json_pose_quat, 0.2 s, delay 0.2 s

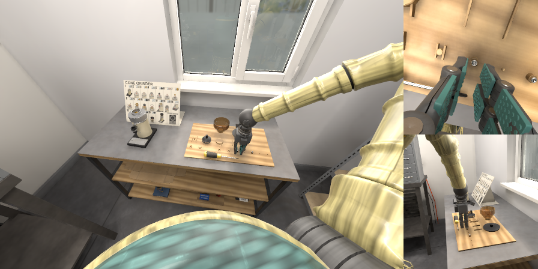R 556 -358 50, 1 1 -100, -39 -92 -1, 20. Camera 129 -22 665, 69 -18 -70, -26 -97 0
{"arm": {"position": [0.556, -0.358, 0.050], "rotation": [0.004, -0.980, 0.198, -0.005], "gripper": 0.020}}

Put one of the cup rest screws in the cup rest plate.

{"arm": {"position": [0.557, -0.357, 0.035], "rotation": [0.004, -0.980, 0.198, -0.006], "gripper": 0.021}}
